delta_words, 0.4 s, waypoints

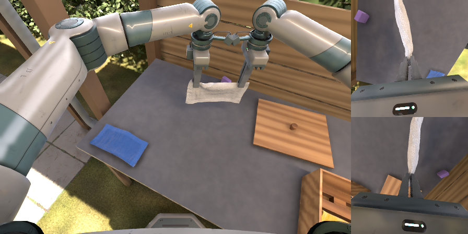R 266 494 513, 1 100 -1, 0 1 100, 6. L 84 493 513, 0 100 -1, -1 -1 -100, 9. Base. Head 0 54. Camera 753, 0 82 57, 100 0 0

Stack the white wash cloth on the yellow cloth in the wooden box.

R right 6 up 2 near 5 tipaway 0 open 1 L right 6 up 3 near 5 tipaway 0 close 3 B410456409 E499500
